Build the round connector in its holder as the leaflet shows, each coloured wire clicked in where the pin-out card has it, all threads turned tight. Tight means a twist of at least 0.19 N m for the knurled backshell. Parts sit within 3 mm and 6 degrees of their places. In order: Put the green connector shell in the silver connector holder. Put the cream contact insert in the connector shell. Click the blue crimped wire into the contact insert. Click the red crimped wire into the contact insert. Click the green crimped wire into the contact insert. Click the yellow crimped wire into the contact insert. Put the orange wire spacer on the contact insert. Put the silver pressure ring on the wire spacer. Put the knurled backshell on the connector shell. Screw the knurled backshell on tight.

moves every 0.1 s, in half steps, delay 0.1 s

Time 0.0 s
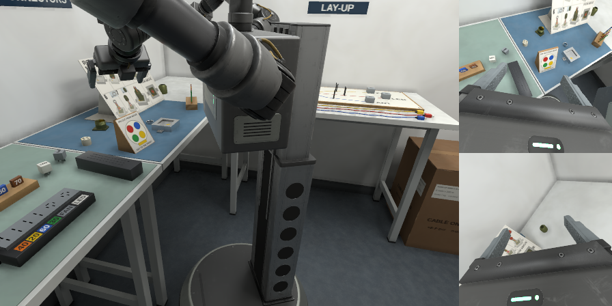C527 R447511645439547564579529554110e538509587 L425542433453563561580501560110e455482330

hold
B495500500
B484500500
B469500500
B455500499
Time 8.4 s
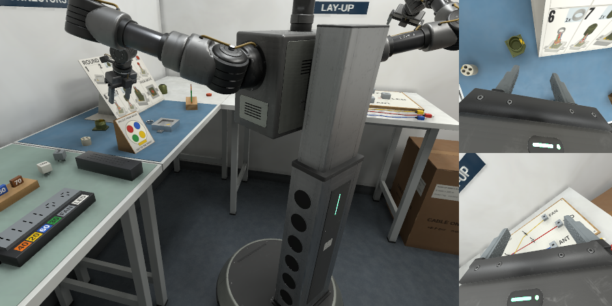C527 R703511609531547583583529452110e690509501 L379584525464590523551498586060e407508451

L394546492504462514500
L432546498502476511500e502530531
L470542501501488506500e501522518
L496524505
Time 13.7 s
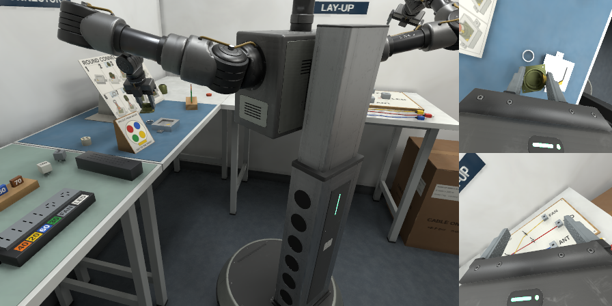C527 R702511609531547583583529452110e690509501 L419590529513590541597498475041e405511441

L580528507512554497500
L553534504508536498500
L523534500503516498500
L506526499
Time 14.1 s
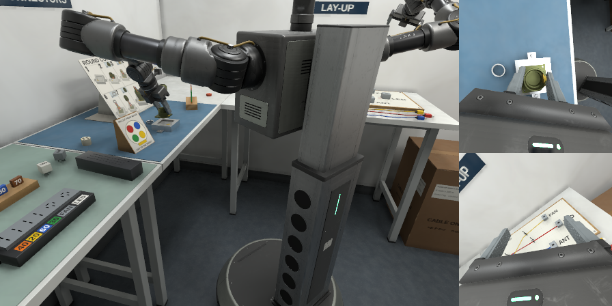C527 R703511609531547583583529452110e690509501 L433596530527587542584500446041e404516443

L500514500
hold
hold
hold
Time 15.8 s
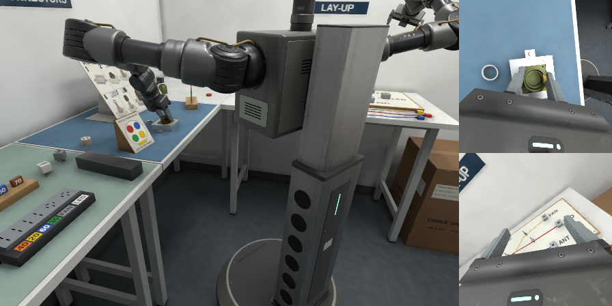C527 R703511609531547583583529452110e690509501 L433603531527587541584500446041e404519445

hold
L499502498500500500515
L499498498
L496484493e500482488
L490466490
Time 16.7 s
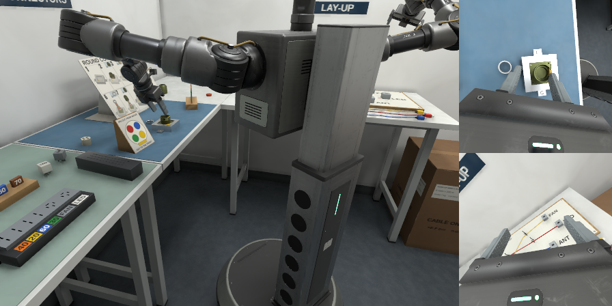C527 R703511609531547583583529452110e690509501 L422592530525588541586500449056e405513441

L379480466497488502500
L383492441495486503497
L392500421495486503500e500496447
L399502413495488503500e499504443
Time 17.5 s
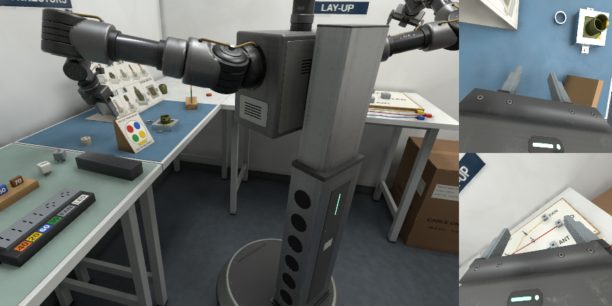C527 R702511609531547583583529452110e690509501 L380591500516590540593499465053e404515421

L426514407497488502500
L440522424497492502500e501522469
L464532454497494502500
L484538479
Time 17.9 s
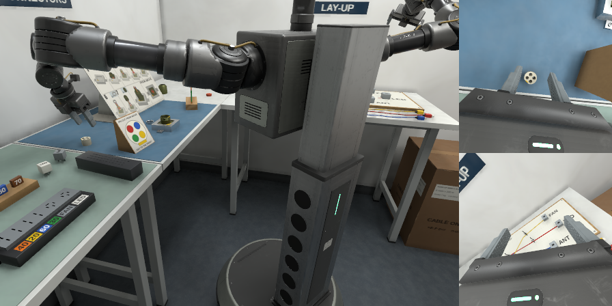C527 R703511609531547583583529452110e690509501 L367595484512591539596500471053e405519415

L496526498
hold
hold
hold
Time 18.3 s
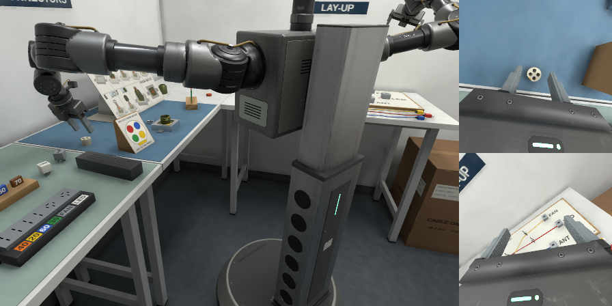C527 R703511609531547583583529452110e690509501 L367598484512591539596500471053e404520415

hold
L500518500
L502534499
L502542499
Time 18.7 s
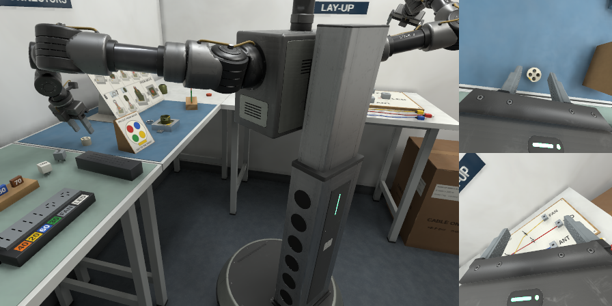C527 R703511609531547583583529452110e690509501 L367601484512591539596500471053e404522416

L500536500
L500524500
hold
hold
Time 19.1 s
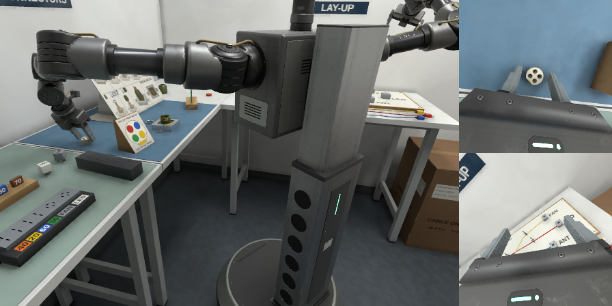C527 R702511609531547583583529452110e690509501 L367607484512591539596500471053e404524416

L500500500501500502460
L500500500501500502460
L500500500500500500460
L500500500500500500464
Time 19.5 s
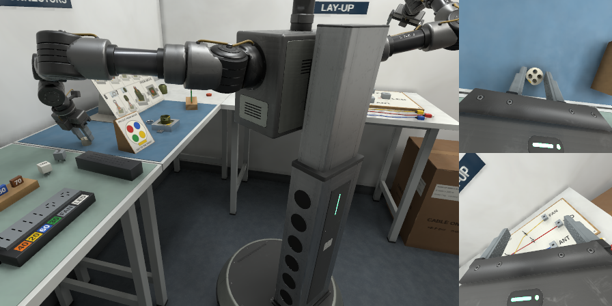C527 R702511609531547583583529452110e690509501 L367607484511591539596500471033e404524416

hold
hold
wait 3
L500482500
L502462503499498498500
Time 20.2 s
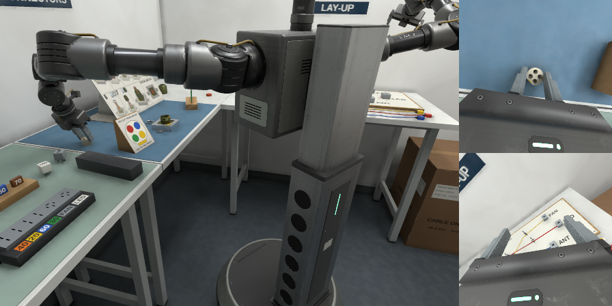C527 R702511609531547583583529452110e690509501 L367606484511591539596501471033e404524415

L510450522496484498500
L518454543491466496500
L525466559485452495500
L529480566483444494500
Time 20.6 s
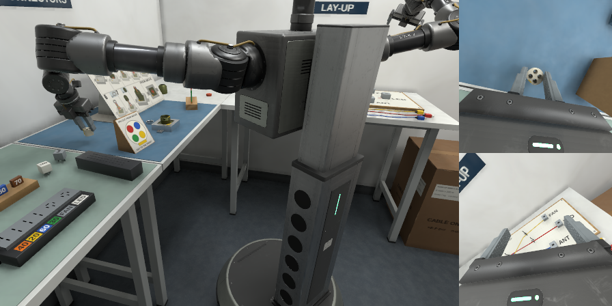C527 R703511609531547583583529452110e690509501 L370597491506593536600497491033e404520418

L532490567483442494500
L537490564485442495500e497482564
L543490558487442498500e500480560
L547488554488440500500
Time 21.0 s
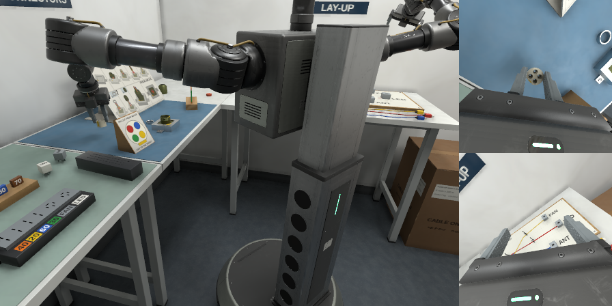C527 R702511609531547583583529452110e690509501 L379594505495597525593496537033e403517430

L552488551491440501500
L557490548492440502500
L560490544492440502500e513468571
L562488543493440504500e522452582
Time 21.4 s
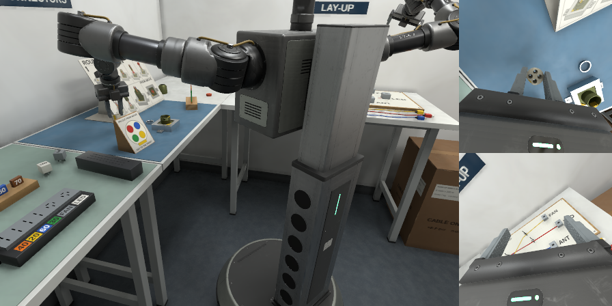C527 R702511609531547583583529452110e690509501 L389593514486598516574499568033e405513444

L564486539496438505500e528448585
L567488536497438506500e533452585
L566488531498440508500e539452584
L567488528499440510500e547452586
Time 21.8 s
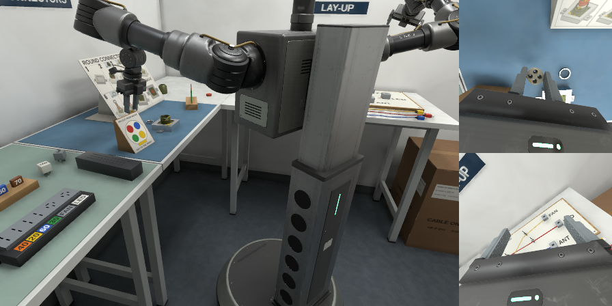C527 R703511609531547583583529452110e690509501 L402590521477597506539504592033e411503461

L569490523502440511500e554452586
L572488521503440512500e558458584
L574488517504442514500e564460583
L575492514504442514500e574464584
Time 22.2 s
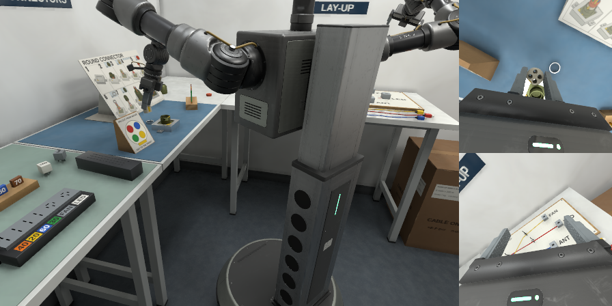C527 R703511609531547583583529452110e690509501 L419588526467594494493504600033e423494478

L572496514504442514500e577470582
L567502512504446514500e573484575
L544516509502464511500e553494557
L520528502500484504500e526508533
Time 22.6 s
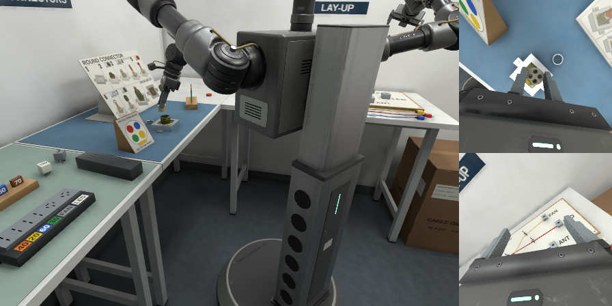C527 R703511609531547583583529452110e690509501 L430589528462591485464500593033e437490493

L503526498e505512513
L499516498
hold
hold
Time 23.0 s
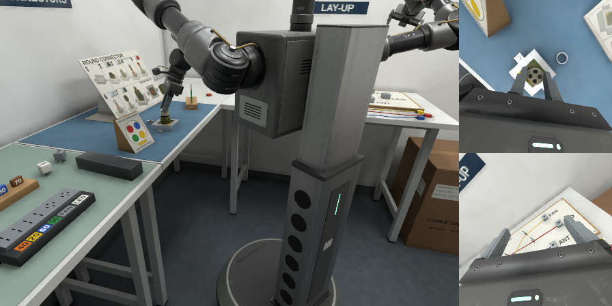C527 R702511609531547583583529452110e690509501 L430592528462591484462500593033e438491494

hold
L500500500500498500500
L499502498
L499506498
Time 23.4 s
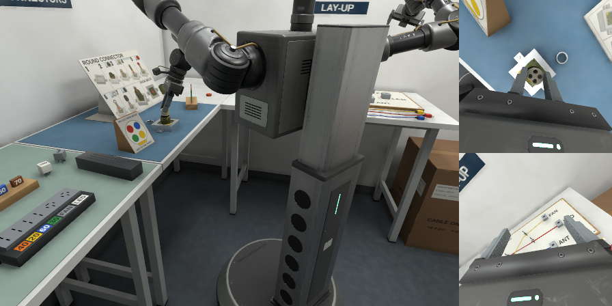C527 R703511609531547583583529452110e690509501 L430592528462591484461500592033e438492495

L499508498
L500510500
L500510500
L500510500
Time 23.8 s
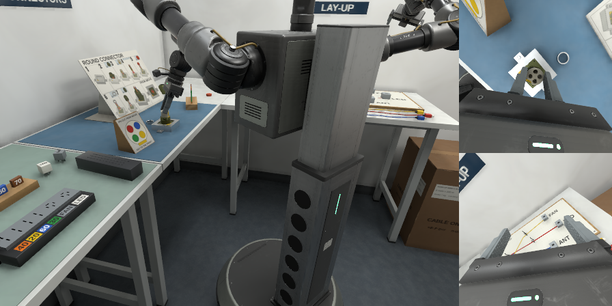C527 R703511609531547583583529452110e690509501 L430594528462591484461500592033e438493495

L500510500
L500510500
L500510500
L500510500
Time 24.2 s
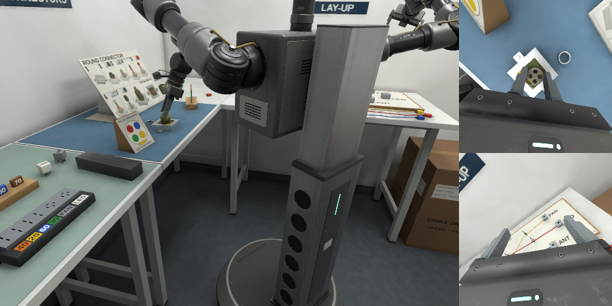C527 R703511609531547583583529452110e690509501 L430597528462591484461500592033e437495496

L500510500
L499508498
hold
hold
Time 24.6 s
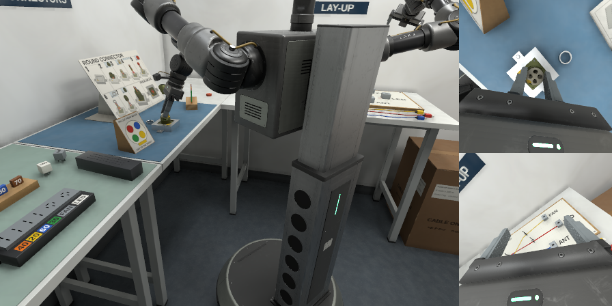C527 R703511609531547583583529452110e690509501 L430597528462591484461500592033e437495496

hold
L500502500501500497515
L500498500
L503482501
L507464508500502500503
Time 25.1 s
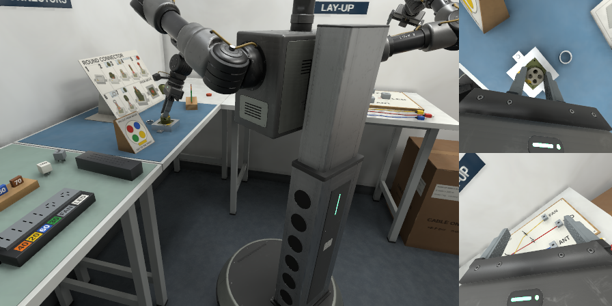C527 R702511609531547583583529452110e690509501 L430597528463592484461500592048e437495495

L509452536502520499500
L512454569503540498494
L513456592504554495500e532468507
L514458600506558494497
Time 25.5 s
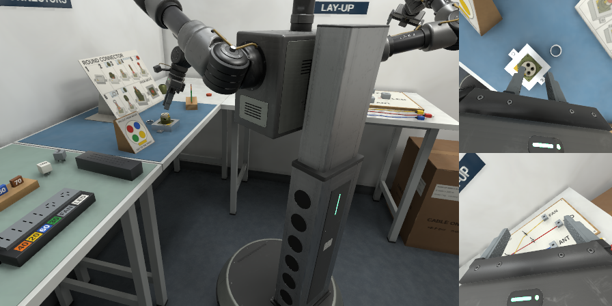C527 R703511609531547583583529452110e690509501 L432588537462592493479499598042e442489496

L514458600506558494500e515488505
L516458599506558494497e506502506
L516460599506560494500
L516462599506560494497
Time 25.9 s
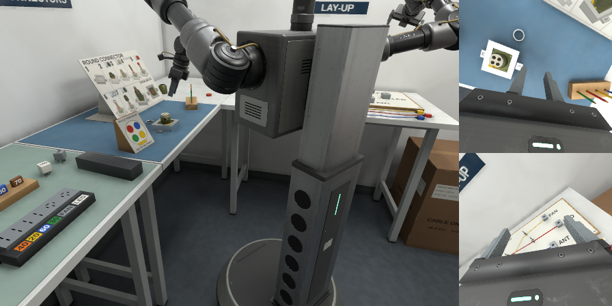C527 R703511609531547583583529452110e690509501 L436580558467594511520496598036e445487497

L518464603507560496500
L518468603507560500497
L519474605509560504500e519522528
L519482605510560506497
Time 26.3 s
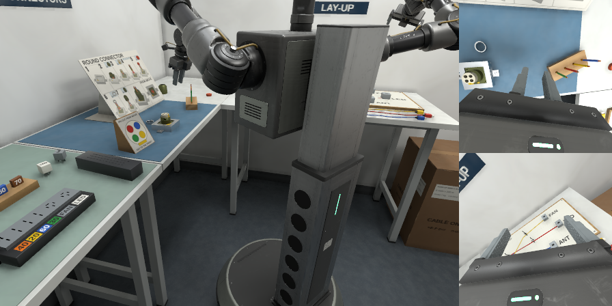C527 R703511609531547583583529452110e690509501 L439572578476593526558492581030e449489502

L518490607512558509500
L515496607514558513497e524544537
L518500607517556513500e523554540
L518506603517556513497e525562543
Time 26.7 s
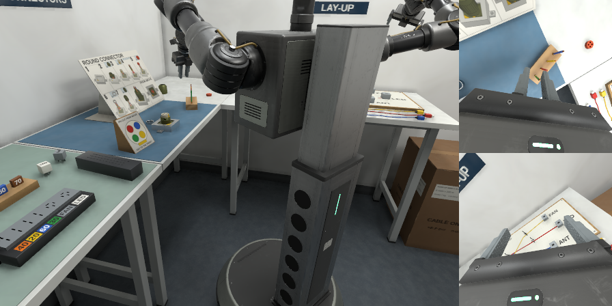C527 R703511609531547583583529452110e690509501 L443570600485589542586491550024e455498510

L517522598516554516500e526576541
L514538584517548518500e526578541
L510548557512532514500e515568526
L503544529507516508500
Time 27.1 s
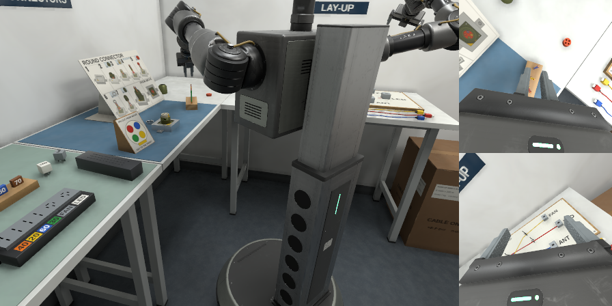C527 R703511609531547583583529452110e690509501 L446575619493583556599498516021e460512517

L501528509504506502500
hold
hold
hold
